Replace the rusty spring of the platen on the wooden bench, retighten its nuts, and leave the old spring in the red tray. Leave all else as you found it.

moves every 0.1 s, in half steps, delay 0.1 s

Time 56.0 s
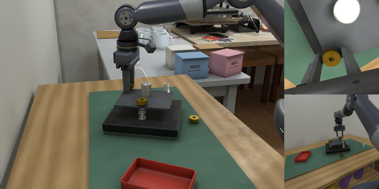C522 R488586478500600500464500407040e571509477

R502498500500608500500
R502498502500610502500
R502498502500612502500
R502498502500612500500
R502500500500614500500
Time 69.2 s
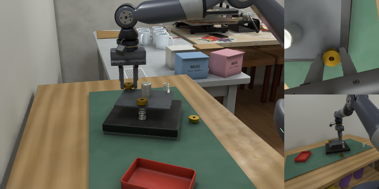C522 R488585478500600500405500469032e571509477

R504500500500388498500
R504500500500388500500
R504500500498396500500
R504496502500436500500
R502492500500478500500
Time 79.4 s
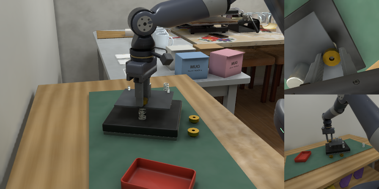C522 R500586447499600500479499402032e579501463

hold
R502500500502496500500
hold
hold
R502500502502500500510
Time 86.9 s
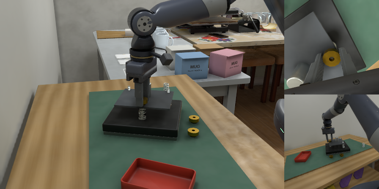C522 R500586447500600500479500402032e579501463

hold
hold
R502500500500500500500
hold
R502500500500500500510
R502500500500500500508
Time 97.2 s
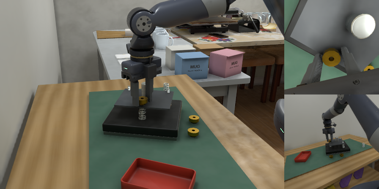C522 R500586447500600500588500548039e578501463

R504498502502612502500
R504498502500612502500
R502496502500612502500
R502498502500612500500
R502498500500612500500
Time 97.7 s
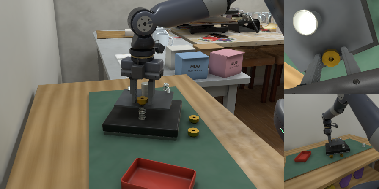C522 R499585447500600500585500448039e578501463

R502498500500606502500
R502498502500566502500
hold
hold
hold
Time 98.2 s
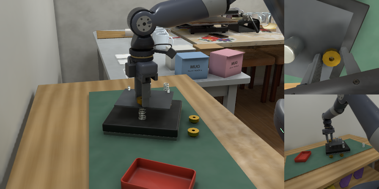C522 R499586447500600500540500408039e578501463

R504498500500500500461
hold
hold
hold
R502498500500474500500
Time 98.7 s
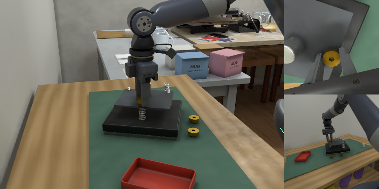C522 R500586447500600500539500408031e579501463

R502498500500430500500
R502498500500400500500
R502498500500388498500
R502498500500390498500
R504498500500388498500
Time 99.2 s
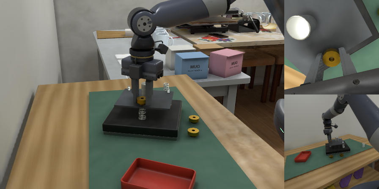C522 R499585447499600500595501470031e579501463

R504498500500390498500
R504498500500388498500
R504498500500386496500
R504498500500388496500
R504498500500388496500
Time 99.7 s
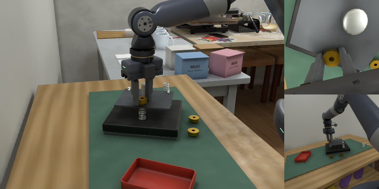C522 R499585447499600499566501575031e579501463

R504498500502388496500
R504498500502390496500
R504498500502388496500
R504498500502388498500
R504500500502388498500
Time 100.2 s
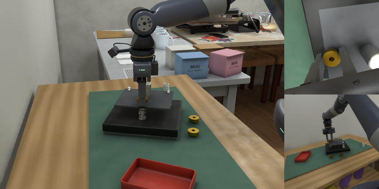C522 R499585447499600499479501598031e579501463

R504500500502388498500
R504500502502388498500
R504500502502388498500
R504500502502390498500
R504500502502390500500
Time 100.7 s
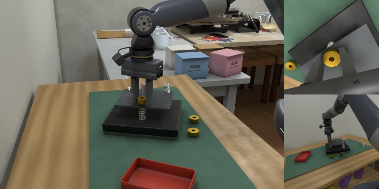C522 R499585447500600499405500531031e579501463

R504500502502388500500
R504500502502390498500
R504500502502386500500
R504500502502386500500
R502500500500388498500
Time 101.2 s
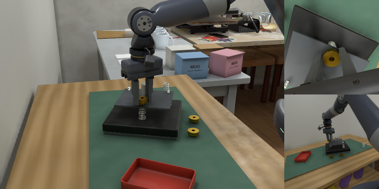C522 R500585447500600500427500432031e579501463

R502500502500390498500
R502500502500390500500
R504498500500414500500
R504494500500458500500
R502492502
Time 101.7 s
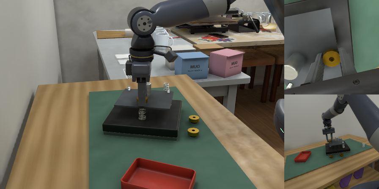C522 R500585447500600501498501400031e579501463

hold
hold
hold
R502484502
R502470500500508500500
R505460494500538500500
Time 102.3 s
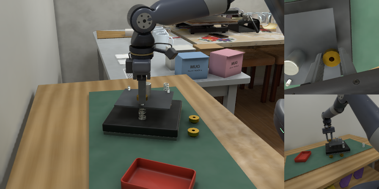C522 R499582447500600500496500400031e579500463

R506458485500570500500
R509464471500588502500
R511470457500598502500
R514482445500602500500
R515492437500602500500
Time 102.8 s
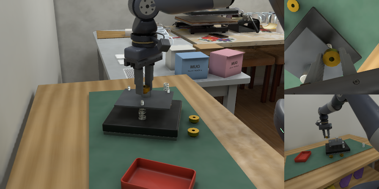C522 R501574437500600500425500434031e582499459

R517502437500600502500
R516510441500604502500
R513522455500602500500
R509534467500602500500
R506544477500602502500
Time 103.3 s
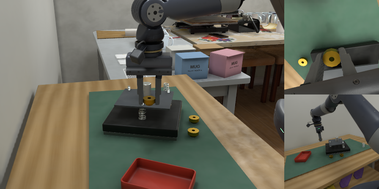C522 R505579423500600500403500524031e581501452

R506550481500600502500
R505556486500602502500
R505558490500600502500
R505560492500600502500
R505564494500602502500
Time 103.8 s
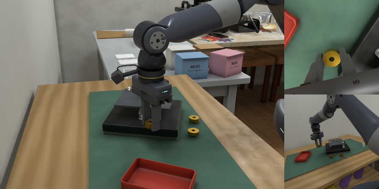C522 R505594419500600500462500593031e578506449

R502560498500592502500
R502550500500574502500
R504538502498544500500
R504526502498518500500
R502512502
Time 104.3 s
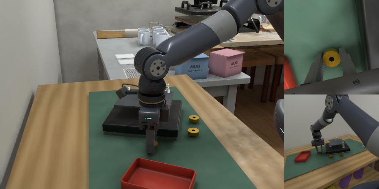C522 R506607419500600500517500598031e575511448

hold
hold
R502504500502500500513
hold
R502502502500500500500
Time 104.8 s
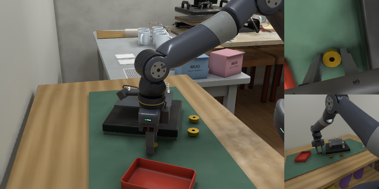C522 R506608419500600500518500598043e575511447

hold
R502490502
R502470502
R502440502
R501412506
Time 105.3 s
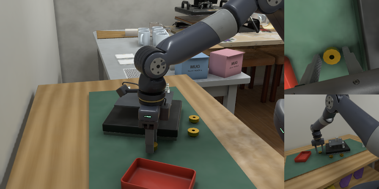C522 R506599419500600500518500598044e577508448

R501398512
R500390520
R499402530
R500416542
R498442558
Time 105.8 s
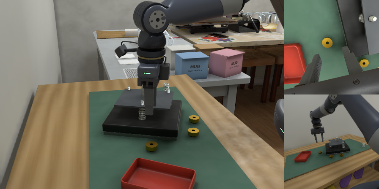C522 R505576425500600500518500598044e583499454

R499470570
R497488584
R496496598
R495498606
R495500606
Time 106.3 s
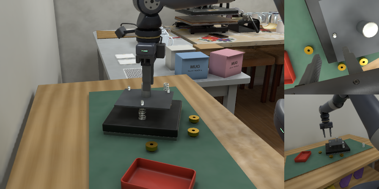C522 R503572451500600500518500598044e585495464

R496500594
R499500570
R502500540
R502500516
hold
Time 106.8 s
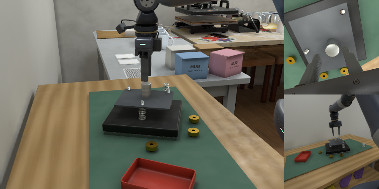C522 R502572464500600500518500598044e585494471

hold
R502510500
R502524502
R504534502
R504536500
R504534500
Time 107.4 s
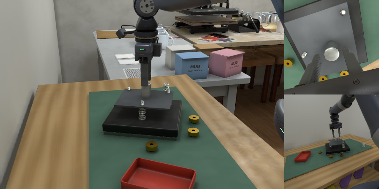C522 R502578465500600500518500598044e583496471

R502528500
R502516502
hold
hold
hold
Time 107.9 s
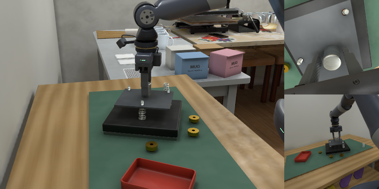C522 R502583464500600500518500598044e582497471

R504498500500500500460
R504498500500500500460
R502498500500500500461
hold
R502498502
hold
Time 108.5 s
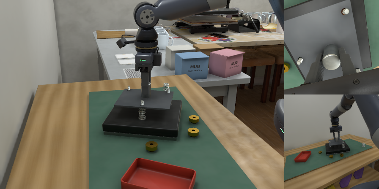C522 R503583464500600500518500598030e582497471

R502492502
R502482502
R502472500
R504468500
R502464504
R499460512
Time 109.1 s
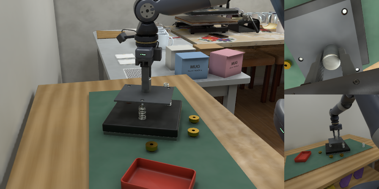C522 R503577465500600500518500598030e584495471

R497464530
R490474555
R486484581
R482492597
R479496604
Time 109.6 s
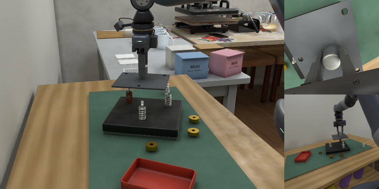C522 R498572484500600500518500598030e582497478

R479498604
R481496603
R481496603
R483498589
R487502569
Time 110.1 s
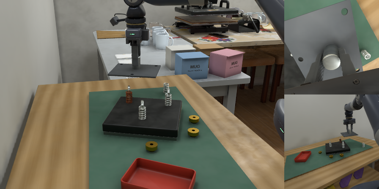C522 R493572508500600500518500598030e575505491

R491518547500500500500
R494546536
R498574524
R500592516
R501590508
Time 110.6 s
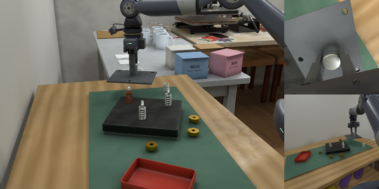C522 R491588518500600500518500598030e571513496

R502576504
R502558500
R502536500
R502518498
hold
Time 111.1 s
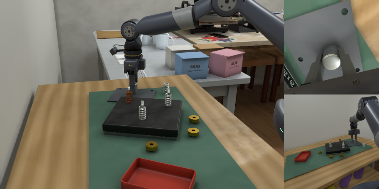C522 R490602518500600500518500598030e568518497

hold
R504504500500500500510
R504504500500500500508
hold
hold
R502494498
